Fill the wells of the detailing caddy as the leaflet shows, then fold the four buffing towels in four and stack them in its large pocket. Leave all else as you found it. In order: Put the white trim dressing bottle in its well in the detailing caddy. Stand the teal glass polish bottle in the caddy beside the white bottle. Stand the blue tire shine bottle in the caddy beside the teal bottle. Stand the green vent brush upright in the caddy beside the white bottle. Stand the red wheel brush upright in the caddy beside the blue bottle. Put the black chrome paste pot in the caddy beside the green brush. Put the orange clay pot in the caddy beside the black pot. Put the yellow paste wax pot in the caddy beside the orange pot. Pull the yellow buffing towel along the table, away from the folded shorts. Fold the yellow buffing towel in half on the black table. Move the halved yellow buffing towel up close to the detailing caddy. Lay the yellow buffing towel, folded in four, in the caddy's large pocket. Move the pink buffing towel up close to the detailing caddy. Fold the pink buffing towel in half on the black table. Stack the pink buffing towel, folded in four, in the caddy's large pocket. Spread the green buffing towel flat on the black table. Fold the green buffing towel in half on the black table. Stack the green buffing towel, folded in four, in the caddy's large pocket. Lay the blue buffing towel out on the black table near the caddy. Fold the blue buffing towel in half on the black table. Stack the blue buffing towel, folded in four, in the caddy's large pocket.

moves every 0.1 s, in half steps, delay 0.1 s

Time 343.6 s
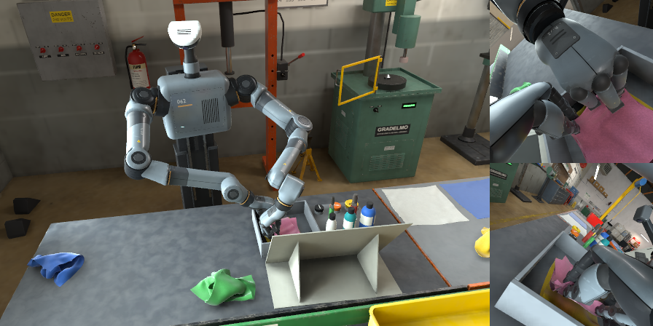C530 R517724532521598503597479514000t515535624i524552625m506551626r486543556e399656530 L520724509521598503597479513000t516464625i524448625m506448626r486457556e552654593

hold
hold
R499498502t505530487i499485493 L500498500m500515492
R499496502t504521492i499492497m500493495r500499502 L498496499t503476491i499508497m500508495r500501502
R499496502t502503497i501507499m500507498r500499505 L498496499t501496497i501494499m500494498r500501505
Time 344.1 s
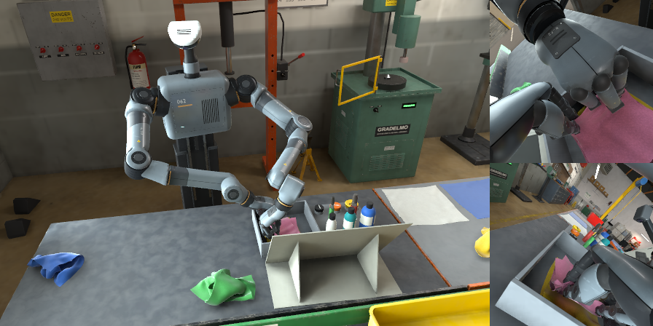C530 R517724532521598503597479514000t515535624i524552625m506551626r486543556e399656530 L520724509520598503597479513000t516464625i524448625m506448626r486457556e552654593

R497494500t502491499i501516500m500517499r500498509 L497494500t501510498i501486500m500485498r500503507
R494490501t502488499i502518500m500517499r500498508 L497490500t501513498i501488498m500484499r500502507
R496484499499500502500t501486500i501514499m500513500r500499505 L494486501499500502500t500515499i501485498m500487500r500501505
R494478498t500494500i500505499m500505500r500500503 L493480499500500503500t500507500i501493499m500494500r500500504
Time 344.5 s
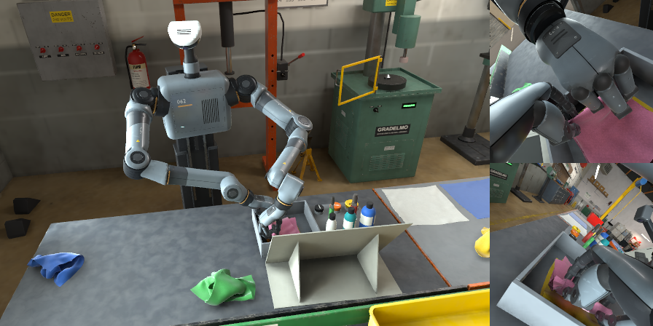C530 R517722532521598503597479514018t517530623i525565625m506565624r487540564e398655529 L520722509521598503597479513016t517469623i525437625m506436624r487460563e552654593

R494472498499500504500r500500501 L492474501500500503500t500502501m500496501
R493470499501500506500m500499500 L493470499499500504500i500500501
R493468499501500506500 L493470499499500507500m500501501
R493464499499500507500 L493466499499500507500t500499500
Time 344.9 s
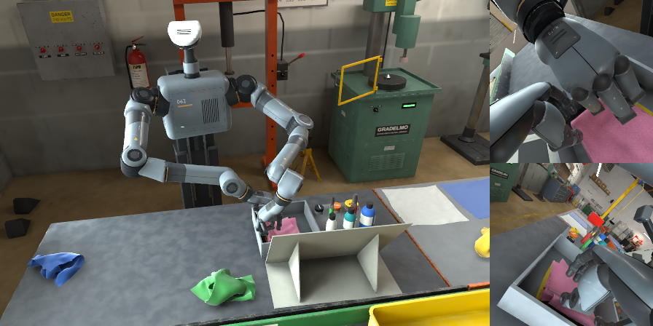C530 R515717532518598503597482514029t517524623i526570624m506570624r487540567e397652528 L518717509518598502597482514030t517476624i526430624m506429625r487460567e553652593

R493458499498500509500 L493458499499500507500
R490454500498500509500 L490452500498500509500
R490450500498500509500 L490450500500500510500
R493454499500500510500 L493456499501500508500
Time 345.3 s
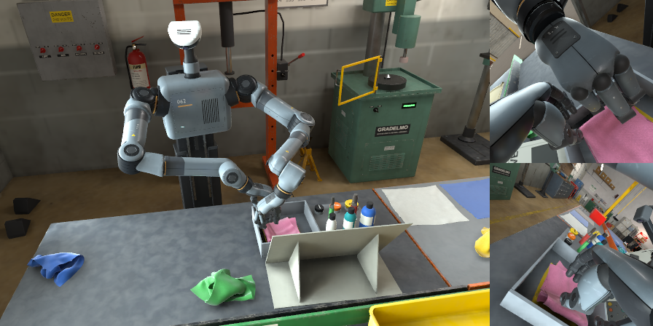C530 R513708532512599501598488514028t517524623i526570624m506569624r487540567e396646525 L516708509512599501598488514029t517476624i526431625m506431625r487460567e554650594

R494464498499500507500e504466488 L494464498499500507500
R496480499 L496480499
Le503492500
R500500500502500501500 L500500500
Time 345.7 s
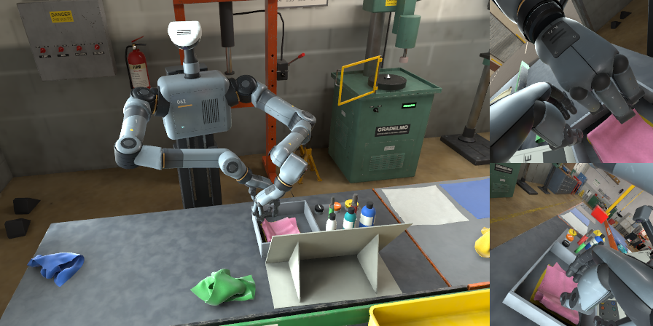C530 R511701531507600501599493514028t517524623i526570624m506569624r487540567e396640523 L515701508507600501599493514029t517476624i526431625m506431625r487460567e555649594

hold
hold
R490500500500502500500t500498500i500501500m500502500 L494500498499496502500t500499500m500501500
R474500497499506502500 L487500494499492502500i500501500
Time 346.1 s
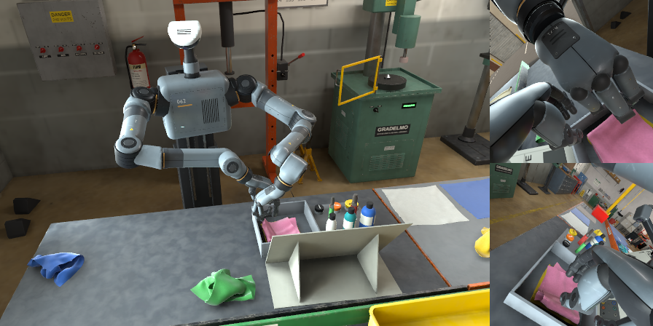C530 R511701531507600501599493514028t517524623i526570624m506569624r487540567e396640523 L515701508507600501599493514029t517476624i526431625m506431625r487460567e556648594

R448502492499512502500 L473500489499486504500
R428504488500518503500 L463500486499480504500
R419506486500520503500 L460500483498476506500
R416504487500520503500 L464500481498474506500
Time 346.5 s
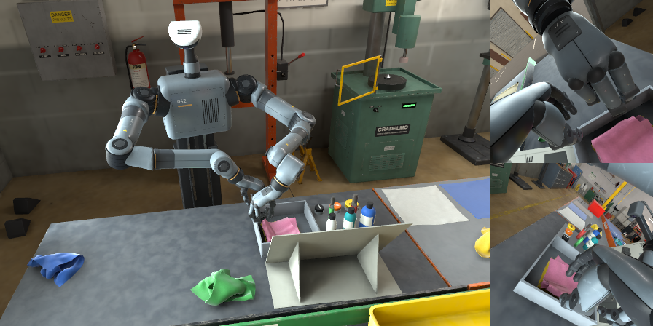C530 R501701530506600500600494505032t517522623i526571624m506571624r487540567e386641523 L510701506504600501597496524027t517475624i525432625m506432625r487460567e555650594

R416504487502522504500 L469502481499472504500
R418506488501522506500 L475504483498472503500
R416506487499520504500 L480506484499472502500
R417506485500520503500 L481506482499472502500
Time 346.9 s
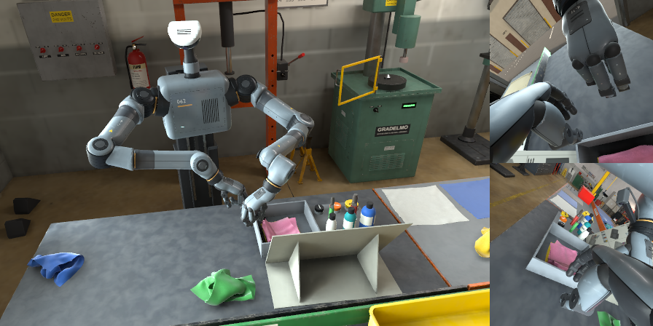C530 R483702527503600500599497488032t517522623i526571624m506571624r487540567e368641528 L502701502501600500590499543027t517475624i525432625m506432625r487460567e553652594

R419508476502524504500e433482529 L481504482497472500500
R425508468502528504500e442480528 L482506483497472500500
R440508457500530503500 L487506482499472502500
R456510447500530503500 L488506483499472502500
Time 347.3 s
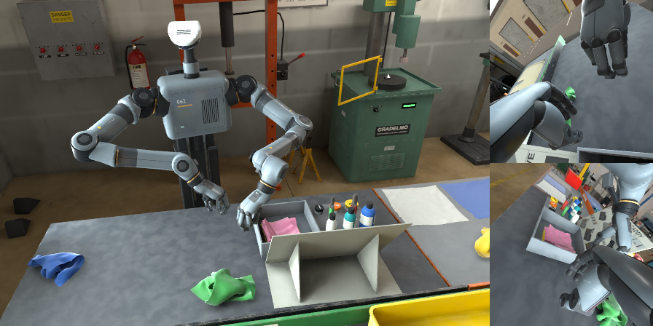C530 R465703522501600500596499470032t517522623i526571624m506571624r487540567e353638534 L498703498500600500579500562027t517475624i525432625m506432625r487460567e552655594

R472510439500532503500 L488508483500472500500
R480510435499532502500 L488508483500470500500e491508495
R484508433500532500500 L491508480498470499500
R484510433500532500500 L489508481498472499500
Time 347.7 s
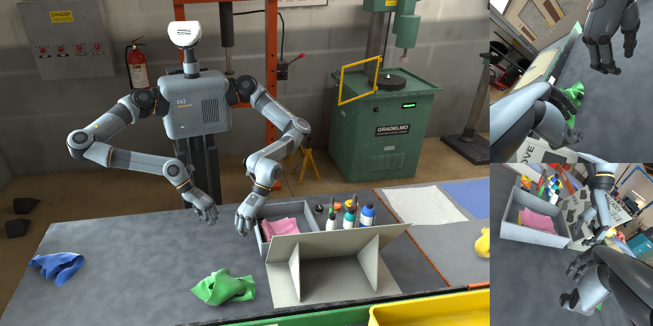C530 R458705509500600500586500449032t517522623i526571624m506571624r487540567e349639537 L496704494500600500563500578027t517475624i525432625m506432625r487460567e550657593

R486510435498532499500 L488510480500472500500
R487510433498532499500 L490512477500472500500
R488512432500532500500 L493514474500472500500
R489514430499530502500 L492516471497472500500
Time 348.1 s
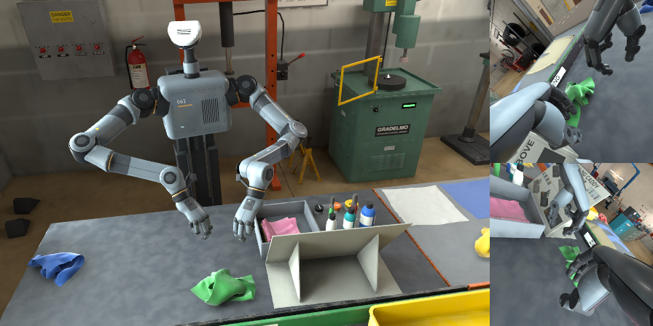C530 R454708495501600500571500429032t517522623i526571624m506571624r487540567e351642537 L493706489500600500545500589027t517475624i525432625m506432625r487460567e546660591

R494516431499526502500e526512487 L493518467497472500500
R498518435498522499500e528512487 L496522463500474500500
R502518440498518499500 L498524460500478500500
R505520445500514500500 L498526460498482499500
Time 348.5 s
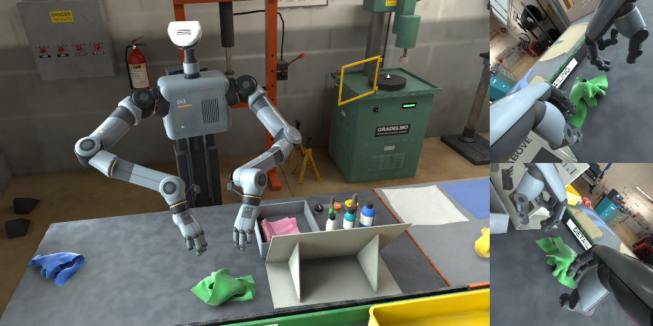C530 R453711479500600500555500416032t517522623i526571624m506571624r487540567e357645534 L492711482500600500526500597027t517475624i525432625m506432625r487460567e539664587

R507520449500510500500 L500526462498484499500
R509520453497508500500 L503526461500486500500
R511522455497508500500 L505528465500488500500
R509524456500506500500 L504528470498490499500
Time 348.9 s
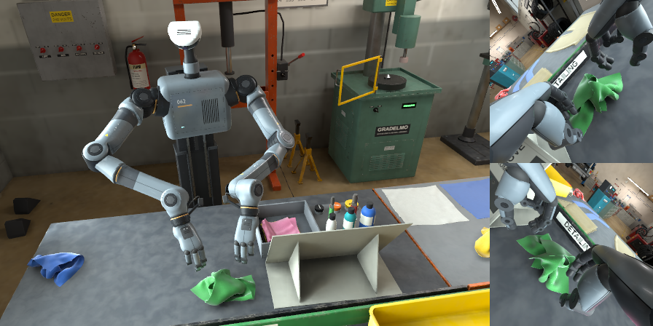C530 R454716468500600500547500412032t517522623i526571624m506571624r487540567e364648532 L492716473500600501513499599027t517475624i525432625m506432625r487460567e531665581

R507526465500504500500 L503528477498492499500
R506528477498504499500 L500528484
R504530485 L500526490
R502528491 L501522493
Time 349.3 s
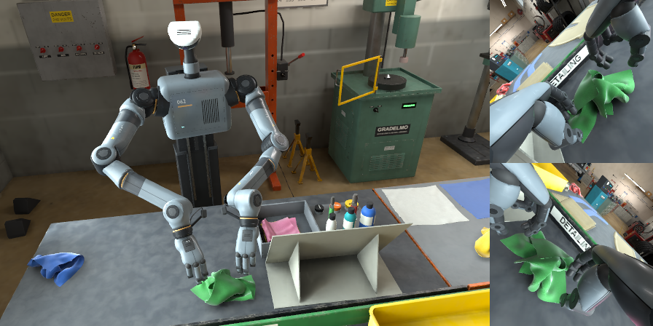C530 R456722460500600500544500410032t517522623i526571624m506571624r487540567e372652530 L493723468500600501507499600027t517475624i525432625m506432625r487460567e525665577

R502520494 L501518496
R501512496 L501512498
hold
hold
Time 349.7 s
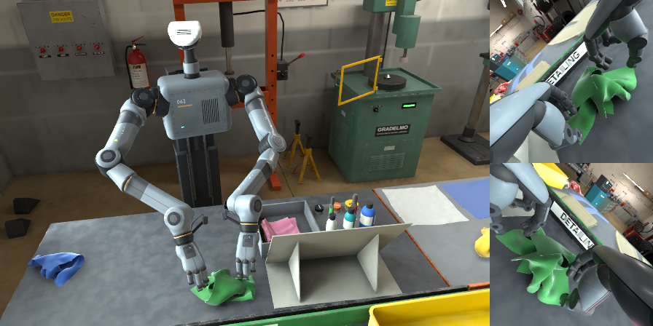C530 R457727458500600500544500410032t517522623i526571624m506571624r487540567e374654531 L493727467500600500508500600027t517475624i525432625m506432625r487460567e523666576

hold
R500500500
Lt500498500i500502500m500502500
R500504500 L500504500t500496499m500503499r500500499
R500508500 L501510498t500498500m500501500
